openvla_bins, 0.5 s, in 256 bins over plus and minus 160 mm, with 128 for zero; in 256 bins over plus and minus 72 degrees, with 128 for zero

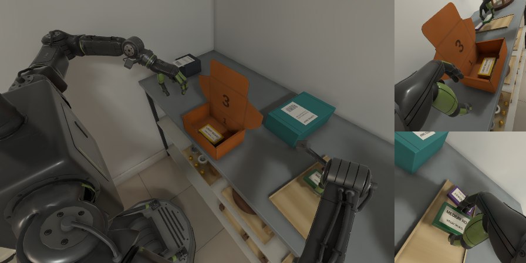R 384 160 543, 7 64 76, 86 -43 29, 53, tips 15 11 124, 24 79 126, 7 79 125, -10 42 57, -22 42 51. L -91 -164 751, 26 75 61, -95 8 31, 57, tips 15 -11 125, 24 -83 126, 6 -83 125, -10 -40 66, -22 -40 59. Base. Camera 1428, -7 -65 -75

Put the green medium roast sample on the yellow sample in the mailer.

66 87 116 128 126 126 102 128 129 128 128 128 128 128 128 128 128 128 128 128 128 128 128 128 128 128 128 128 152 128 128 128 128 128 128 128 128 128 128 128 128 128 128 128 128 128 128
